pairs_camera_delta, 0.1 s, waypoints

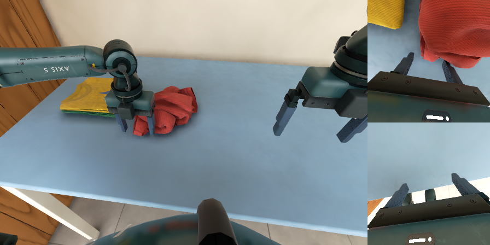R 245 17 333, 0 71 71, 99 10 -10, 110. L -133 17 504, -1 71 71, 99 10 -8, 72. Base. Head 8 45. Camera 1176, 0 -71 -71

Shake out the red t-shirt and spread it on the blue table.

R: position x=+0 y=+0 z=+0 | L: position x=+0 y=+6 z=+10 rotation rx=-0.1 ry=+0.8 rz=+0.0 | base forward=-1 left=+0 turn_left=+0.0 | head pan=-0.4 tilt=-0.4
